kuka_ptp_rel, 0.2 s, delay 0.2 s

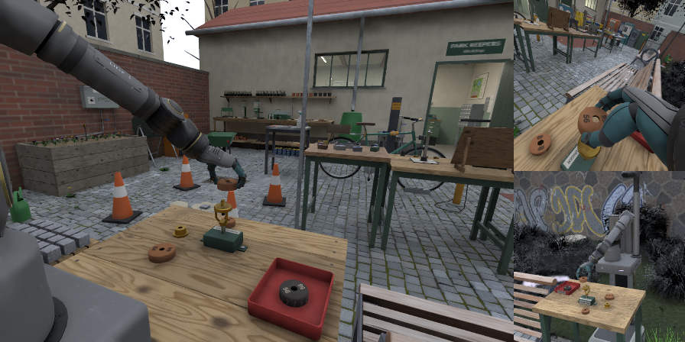R joints 113 -40 115 115 -7 22 110, 534 -1 175, 44 10 -89, 21 -98 0, 47, tips 13 10 104, 18 69 105, 4 70 105. Torso joints 582. Base. Camera 0 -298 361, 90 36 -25, 38 -92 2

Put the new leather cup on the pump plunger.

PTP_REL {A1 0.59, A2 -1.20, A3 0.87, A4 0.15, A5 0.72, A6 -1.06, A7 0.28}
GRIP(32.0)
